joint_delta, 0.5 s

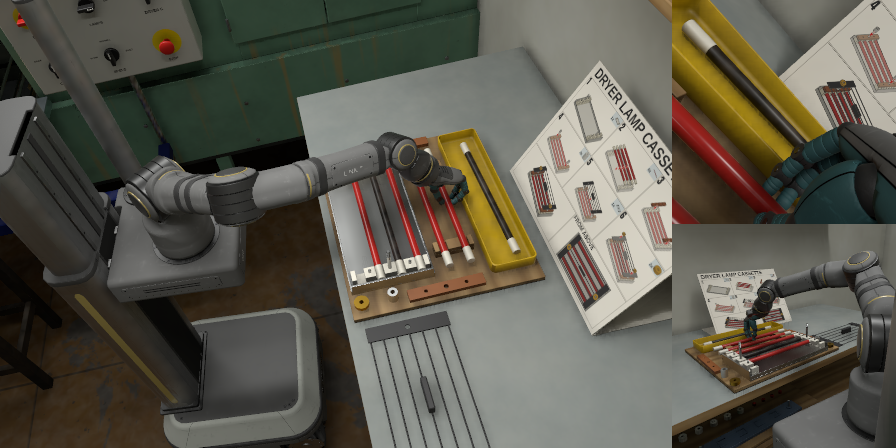R joints 46 64 69 84 -82 41 35, 634 -7 39, 0 0 -100, 99 10 0, 11, tips 13 27 104, 20 50 105, 5 50 105. Torso joints 521. Base. Camera 460 -816 1009, -6 63 -78, 99 -8 -13

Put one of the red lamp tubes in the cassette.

R563435589531571570462489t502514495i499494498m500494497 B500500500
